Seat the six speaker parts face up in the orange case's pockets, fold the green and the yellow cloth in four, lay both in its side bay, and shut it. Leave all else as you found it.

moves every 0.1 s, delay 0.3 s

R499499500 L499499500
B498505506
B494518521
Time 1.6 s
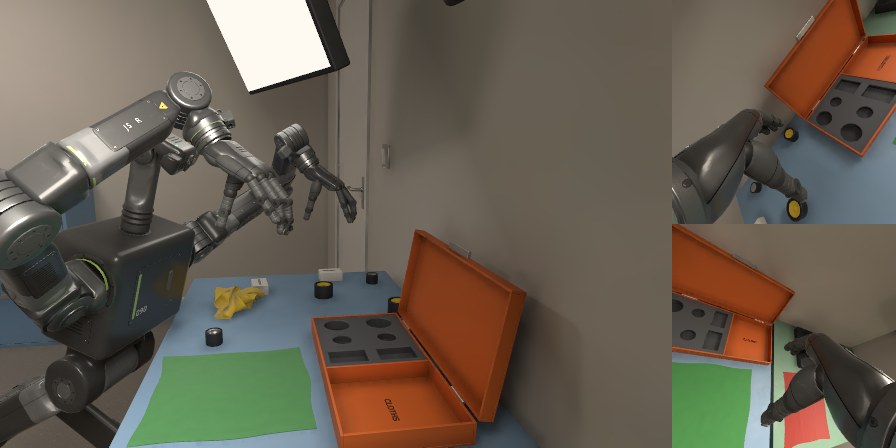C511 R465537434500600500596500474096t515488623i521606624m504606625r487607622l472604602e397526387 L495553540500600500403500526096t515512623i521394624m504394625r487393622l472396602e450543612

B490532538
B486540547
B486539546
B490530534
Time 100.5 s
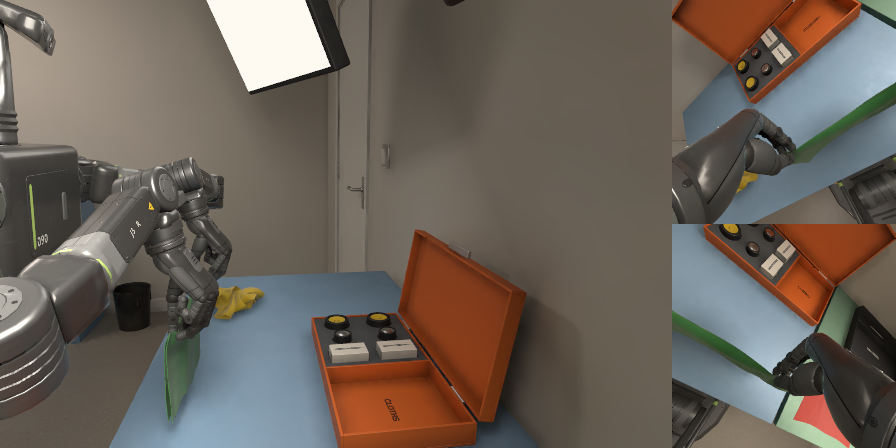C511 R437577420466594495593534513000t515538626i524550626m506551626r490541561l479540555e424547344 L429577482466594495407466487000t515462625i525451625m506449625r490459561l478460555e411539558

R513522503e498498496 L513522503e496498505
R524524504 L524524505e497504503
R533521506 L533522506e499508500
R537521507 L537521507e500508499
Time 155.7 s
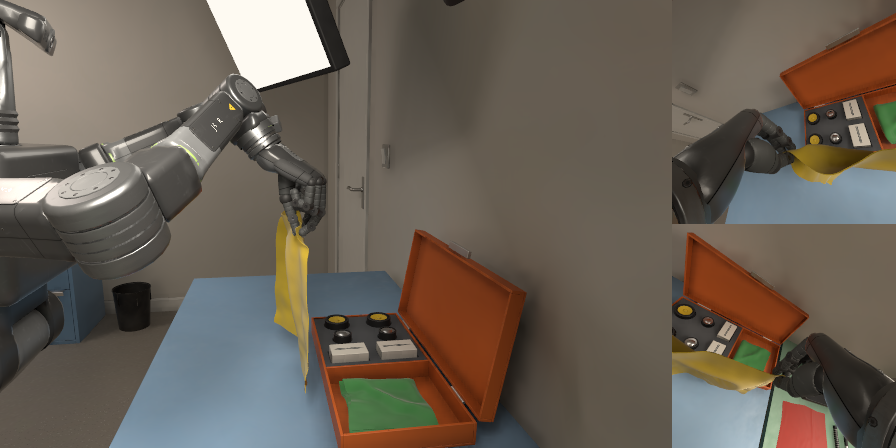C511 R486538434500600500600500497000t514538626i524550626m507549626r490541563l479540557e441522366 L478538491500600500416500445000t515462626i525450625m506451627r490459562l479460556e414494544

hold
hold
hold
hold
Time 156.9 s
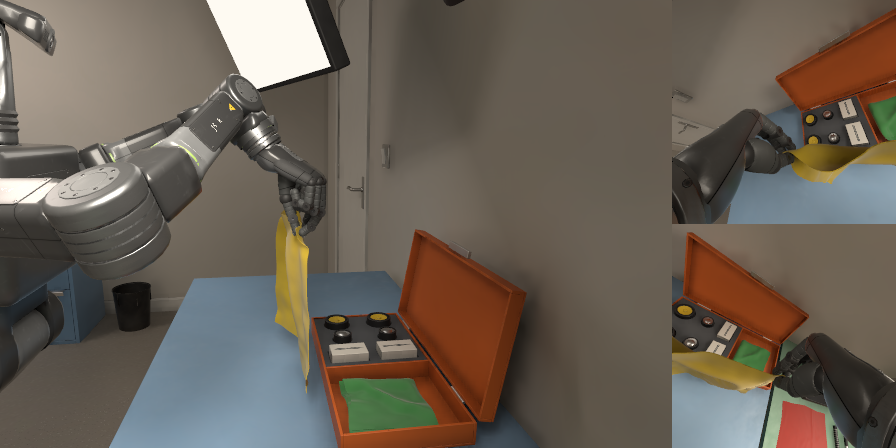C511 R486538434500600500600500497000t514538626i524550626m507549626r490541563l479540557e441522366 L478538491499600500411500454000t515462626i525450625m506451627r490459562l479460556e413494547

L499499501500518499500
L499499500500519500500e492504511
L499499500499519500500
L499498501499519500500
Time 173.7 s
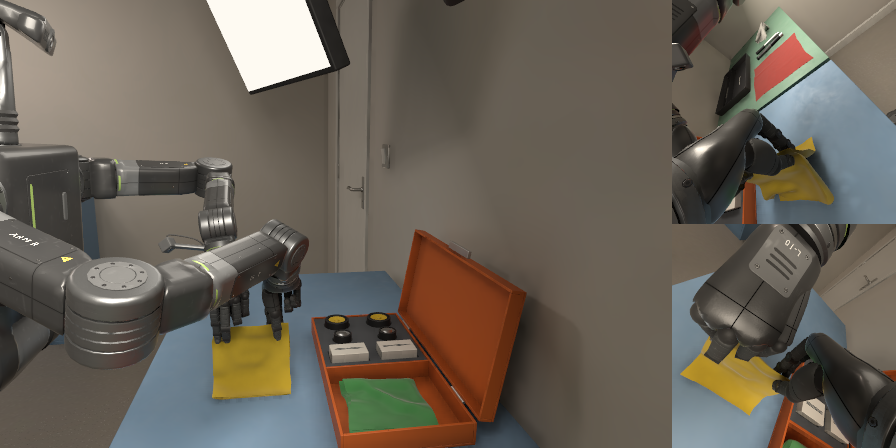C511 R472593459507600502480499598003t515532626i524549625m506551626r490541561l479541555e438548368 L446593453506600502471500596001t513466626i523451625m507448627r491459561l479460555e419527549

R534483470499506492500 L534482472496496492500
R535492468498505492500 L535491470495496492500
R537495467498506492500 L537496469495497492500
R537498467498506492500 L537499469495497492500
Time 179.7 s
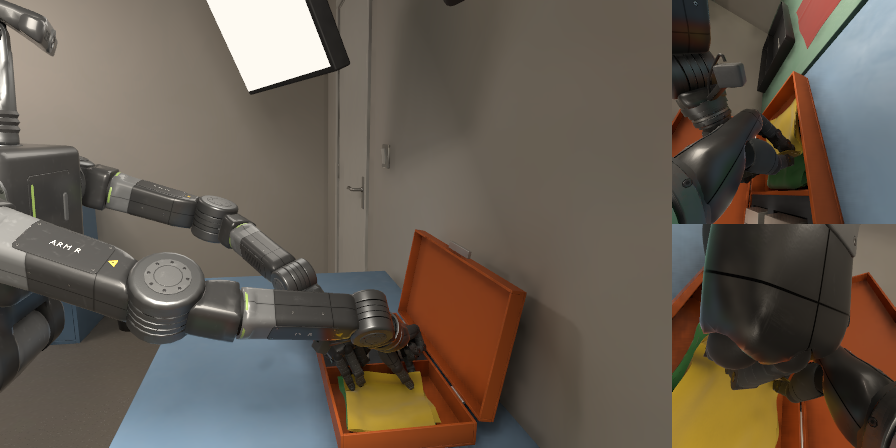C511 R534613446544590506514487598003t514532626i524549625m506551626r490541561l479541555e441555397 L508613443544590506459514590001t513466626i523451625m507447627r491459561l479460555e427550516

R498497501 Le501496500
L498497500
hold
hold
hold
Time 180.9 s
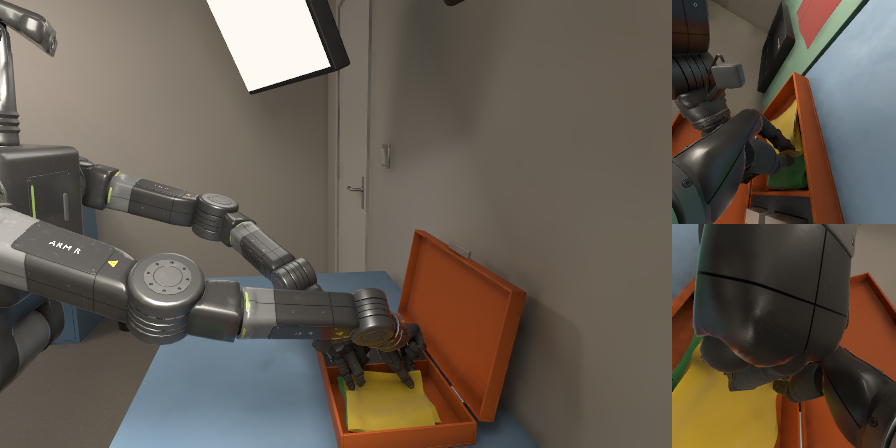C511 R534613447544590506514487598003t514532625i524549625m507551626r490541561l479541555e441555396 L508613443544590506459514590001t513466626i523451625m507447627r491459561l479460555e427549517

Rt500497500i499505499m500504500r500500502 Li500494499m500495500r500500502
Rr500500502 Lm500499500
Lr500501501
R496494501r500499501e501496495 L497495504r500501501
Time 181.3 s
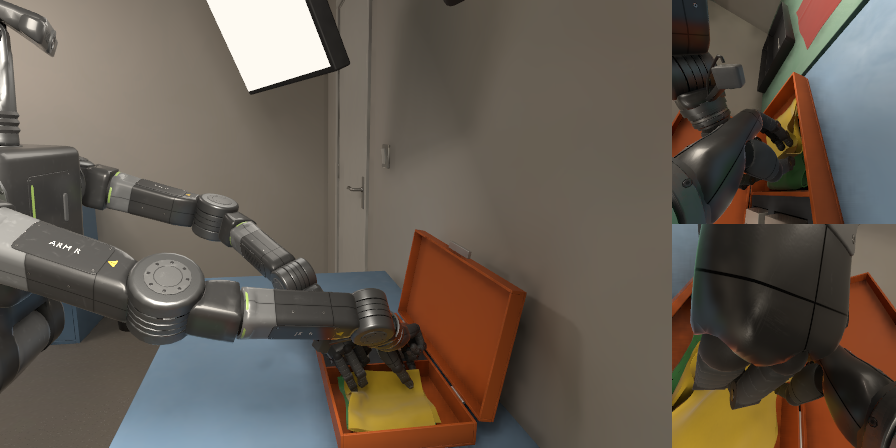C511 R534613446544590506514487598017t515530625i525563626m507563626r490541564l479539558e441555396 L508613443544590506459514590017t515469624i524439625m507437625r490458564l479461559e427549517

R493486504 L493488509
R490476502 L490479511
R486469497 L486472510t500498500i500501500m500501500
R486467492501502500500t500494500i500506500m500506500 L483469512499498500500t500499500i500499500m500499500
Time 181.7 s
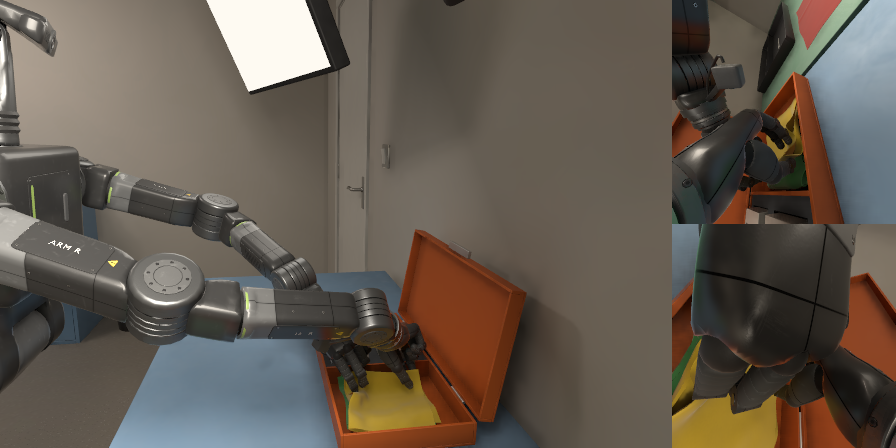C511 R534611447544590506514487598020t515529624i524564625m507564625r490540566l479539560e441554393 L508612444544590506459514590020t515471624i524436625m507435625r490460566l478461560e427548519

R486470492502505501500t500492500i500509500m500508500 L481471518499495501500t500507501i500492501m500492501
R488476495504509502500 L479478528498492503500t500516501i500484501m500484501
R490481497506513503500t500496500 L476483538496488504500t500518500i500483500m500483500
R491485498507516503500 L474487544496485504500
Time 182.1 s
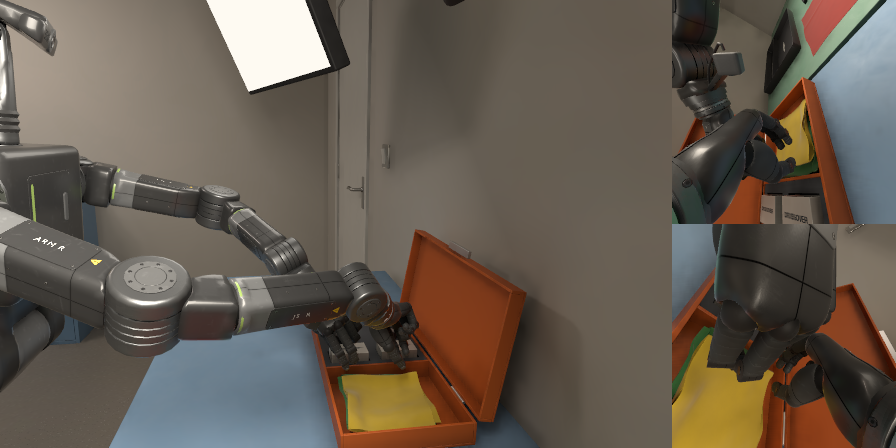C511 R529599445544590506516486598026t515526624i524567625m507567625r490540566l479539560e440551378 L502600449544590506457515589020t515470624i524435625m507435625r490460566l478461560e425543531

R491484498507517503500 L474489546496485505500e477498539
R490483497507517503500e497491483 L474490546496485505500e475496538
R489484497507517503500 L474490546496485505500e473496536
R489484497507517503500 L473490546496485505500e470495535
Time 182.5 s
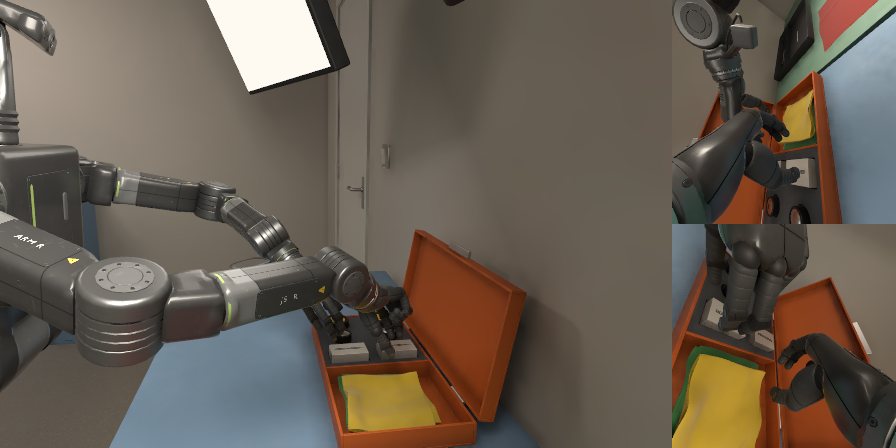C511 R525592444542591505536479591037t515521624i524573625m507572625r490540566l479539560e438548368 L492594465538592509441516579055t515488624i524418626m507417625r490460566l478461560e417543548

R490484497507517503500 L474490546496485504500
R490483497508518503500 L474490546496485504500
R489484497508518503500 L474490546496485505500
R490483497507517502500 L475490546496485505500
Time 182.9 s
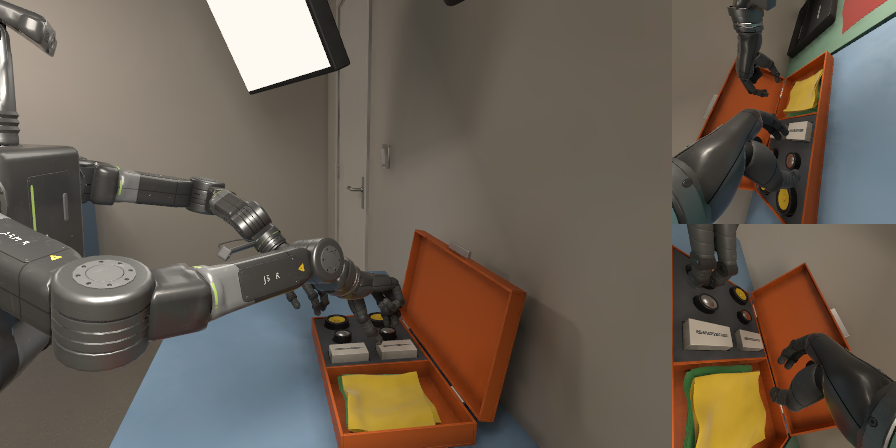C511 R521585443540592504557472577037t515521624i524573625m507572625r490540566l479539560e436547363 L482589485529595510425516564057t515489624i524417626m507417625r490460566l478461560e405541564

R490484496507517502500 L474490546496485505500
R490484496507517503500 L474490546496485505500e463487521
R490484496507518503500 L474489546496485505500
R490483496507518503500 L475489546496485505500
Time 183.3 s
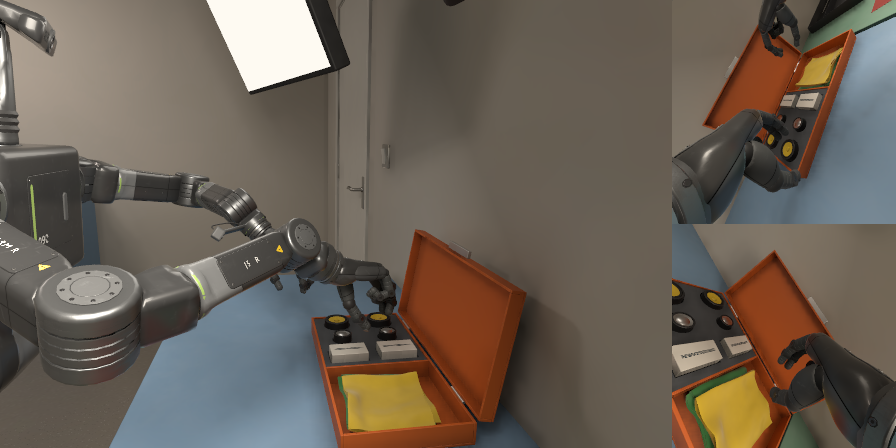C511 R516579442538592504576466556037t515521624i524573625m507572625r490540566l479539560e435550361 L472585506521597510412515544057t515489624i524417626m507417625r490460566l478461560e390538576

R490484496507517503500 L474489545496485504500
R491485497506515502500 L474489545496485504500
R492488497505513502500e504497506 L474489546496485505500
R494492497503509502500 L475489546496485505500
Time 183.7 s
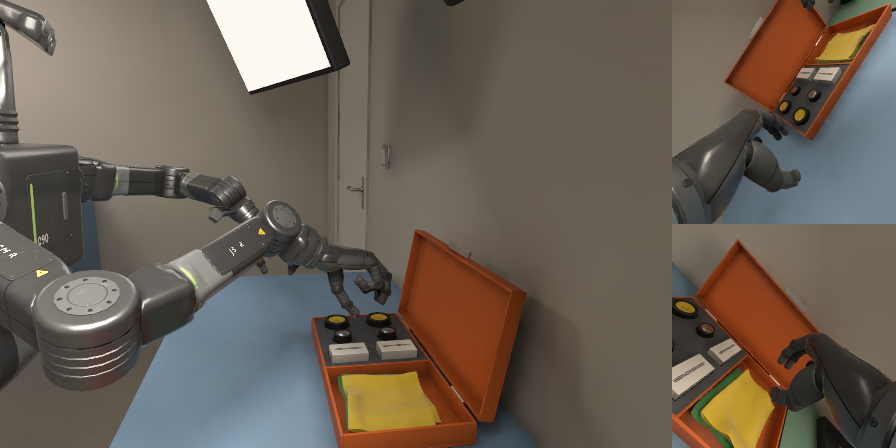C511 R513573440536593505587465534037t515521624i524573625m507572625r490540566l479539560e435551362 L463582523513599508404511526057t515489624i524417626m507417625r490460566l478461560e378534582

R497495498501504501500 L475489545496485504500
R499498499 L477490541497487504500
L480491534497489503500
L486494522498492502500
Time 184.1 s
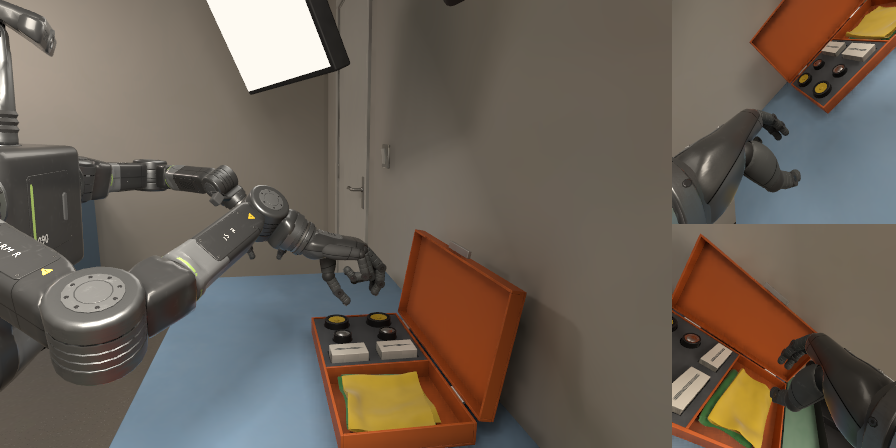C511 R510568440534594505593466514037t515521624i524573625m507572625r490540566l479539560e436551364 L452577546505600503400505500057t515489624i524417626m507417625r490460566l478461560e356529588

L493496509
L499498501
hold
hold
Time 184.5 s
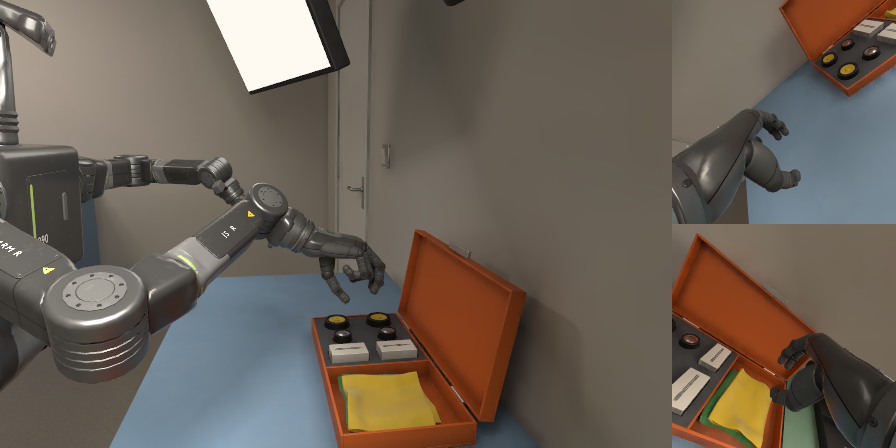C511 R510568440534594505593466514037t515521624i524573625m507572625r490540566l479539560e436551364 L445575558501600500401501487057t515489624i524417626m507417625r490460566l478461560e348527588

hold
hold
R500500498 L500499498
L500499497
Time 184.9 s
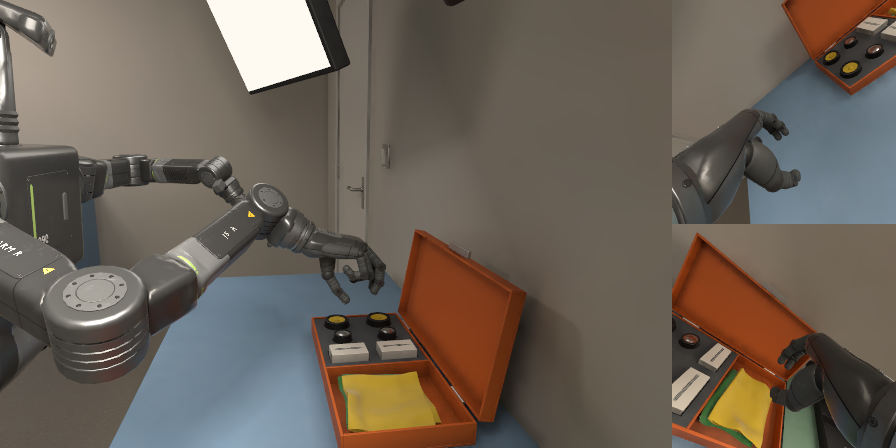C511 R510568440534594505593466514037t515521624i524573625m507572625r490540566l479539560e436551364 L445575559500600500401500486057t515489624i524417626m507417625r490460566l478461560e348527588

hold
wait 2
B502504500
B509514501
B518526502
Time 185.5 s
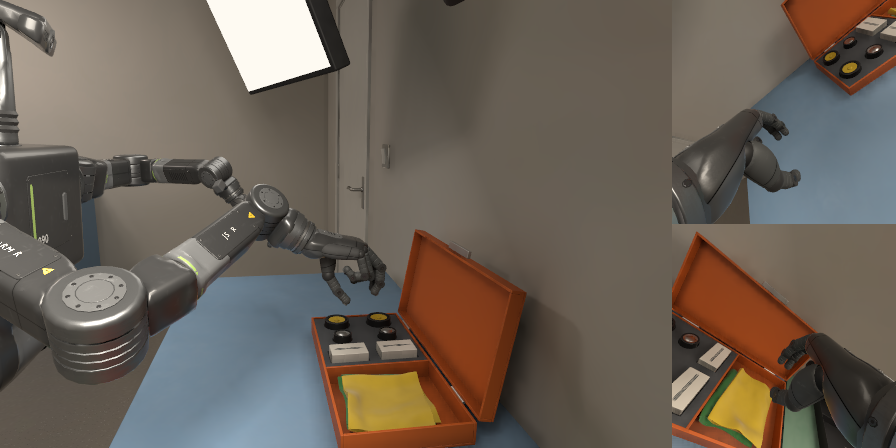C511 R510568439534594505593466514037t515521624i524573625m507572625r490540566l479539560e436551364 L445575559500600500401500486057t515489624i524417626m507417625r490460566l478461560e349527588

B524534502
B524535502
B520528502
B511515501
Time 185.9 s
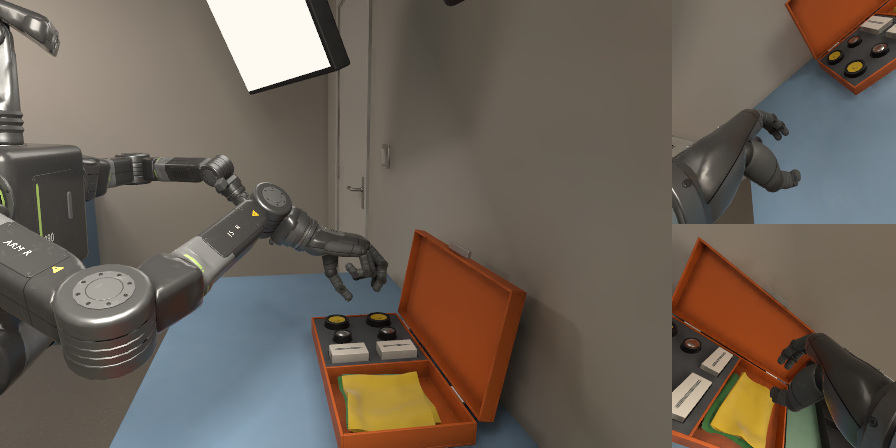C511 R513568447534594506593465514037t515521624i524573625m507572625r490540566l479539560e442551375 L448574566501600501401501486057t515489624i524417626m507417625r490460566l478461560e353527598

hold
hold
hold
hold
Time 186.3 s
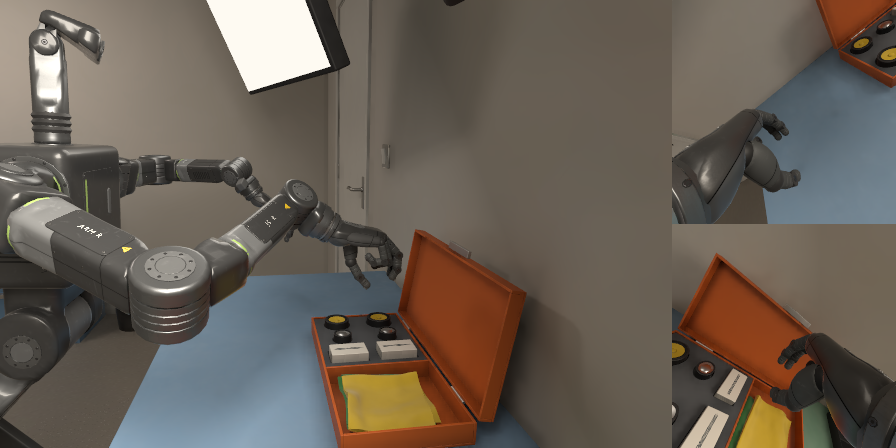C511 R521569462534594505593466515037t515521624i524573625m507572625r490540566l479539560e446551383 L455576580500600499401500485057t515489624i524417626m507417625r490460566l478461560e357527607

hold
hold
hold
hold
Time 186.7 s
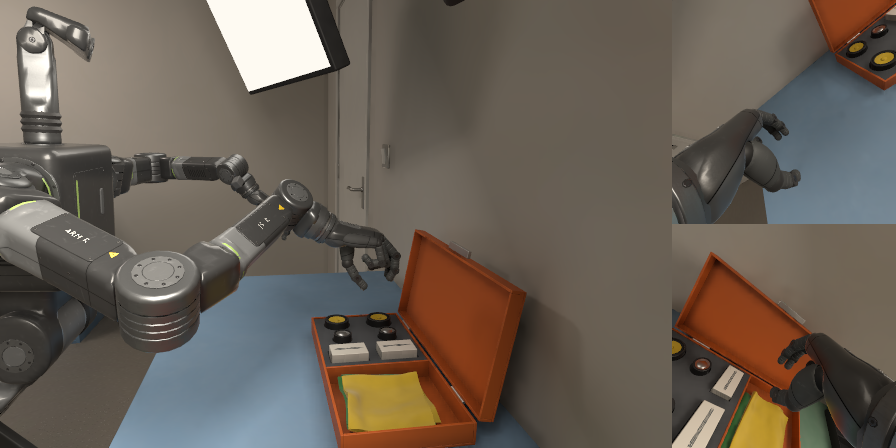C511 R519568458534594506593466514037t515521624i524573625m507572625r490540566l479539560e446551383 L453574577501600500401501485057t515489624i524417626m507417625r490460566l478461560e357527606

R508490502500500499500i500499500 L499498498
R519481509501500498500
R528473514501500497500
R533470515501501496500
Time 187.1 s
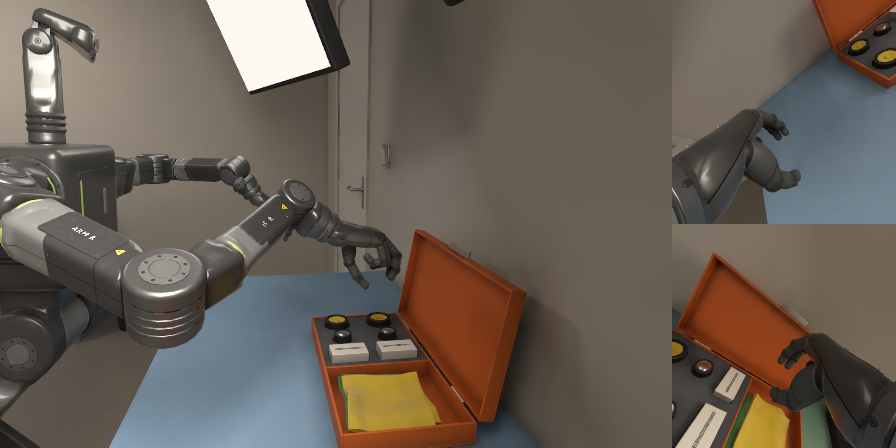C511 R520568460534594505593466514037t515521624i524573625m507572625r490540566l479539560e446551384 L454575578500600500401500485057t515489624i524417626m507417625r490460566l478461560e357527607

R535469515501501496500t500501500
R535470514501500496500 L499498498
R535476512501500496500
R535483510e506481529
